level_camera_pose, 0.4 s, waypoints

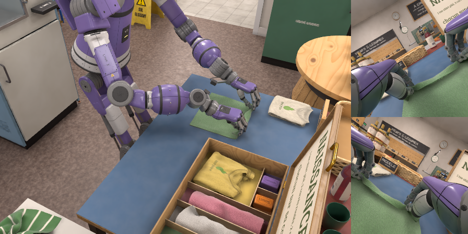R 263 874 914, 46 88 -8, 82 -46 -34, 0, tips 14 46 122, 22 56 126, 4 56 125, -13 49 122. L 334 874 1052, 34 88 -32, -76 46 45, 0, tips 15 -45 123, 21 -59 126, 3 -57 125, -12 -51 122. Base. Camera 1699, 0 66 75, 100 0 0
R566718478546588492582454466000t500500500i500500500m500500500r500500500 L583718513534588468424546545000t500500500i500500500m500500500r500500500 B500500500

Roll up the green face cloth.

R565717479555582489577444468000t506533479i498474487m501486493r500501500 L582717514543582462429557542000t502484493i499515494m501506497
